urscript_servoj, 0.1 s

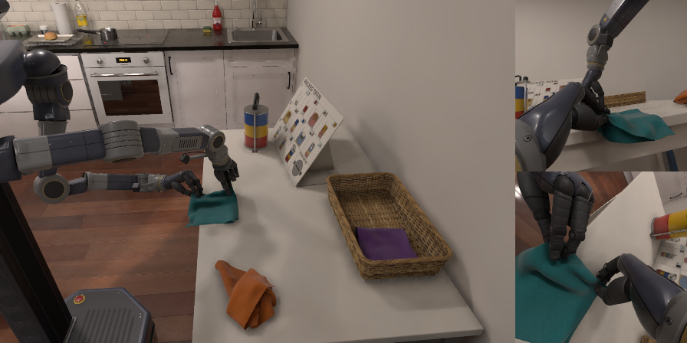R joints -20 87 -126 27 -55 50 123, 613 109 867, 29 -35 -89, 0 93 -37, 0, tips 17 42 122, 23 57 125, 6 56 124, -10 43 56, -22 42 51. L joints 85 -24 -51 82 100 -61 -100, 506 109 867, 73 -57 -37, -53 -14 -83, 0, tips 15 -39 125, 25 -47 125, 8 -49 126, -10 -43 56, -22 -42 51. Torso joints 589. Base. Camera 630 -875 1604, 7 83 -55, 100 -8 0
servoj([-0.3417, 1.5135, -2.1959, 0.4729, -0.9640, 0.8784, 2.1400]) # right
rq_move(255) # right
set_thumb([0.017, 0.042, 0.122]) # right
set_index([0.023, 0.057, 0.125]) # right
set_middle([0.006, 0.056, 0.124]) # right
set_ring([-0.010, 0.043, 0.056]) # right
set_little([-0.022, 0.042, 0.051]) # right
servoj([1.4790, -0.4128, -0.8855, 1.4320, 1.7381, -1.0610, -1.7398]) # left
rq_move(255) # left
set_thumb([0.015, -0.039, 0.125]) # left
set_index([0.025, -0.047, 0.125]) # left
set_middle([0.008, -0.049, 0.126]) # left
set_ring([-0.010, -0.043, 0.056]) # left
set_little([-0.022, -0.042, 0.051]) # left
set_torso([0.589])
set_base([0.000, 0.000, 0.0000])

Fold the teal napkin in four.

set_thumb([0.018, 0.055, 0.117]) # right
set_index([0.022, 0.050, 0.122]) # right
set_middle([0.006, 0.050, 0.121]) # right
set_ring([-0.011, 0.042, 0.056]) # right
set_little([-0.022, 0.042, 0.052]) # right
servoj([1.4792, -0.4121, -0.8856, 1.4327, 1.7381, -1.0609, -1.7383]) # left
set_thumb([0.017, -0.061, 0.116]) # left
set_index([0.021, -0.039, 0.122]) # left
set_middle([0.005, -0.039, 0.120]) # left
set_ring([-0.010, -0.043, 0.057]) # left
set_little([-0.021, -0.041, 0.051]) # left
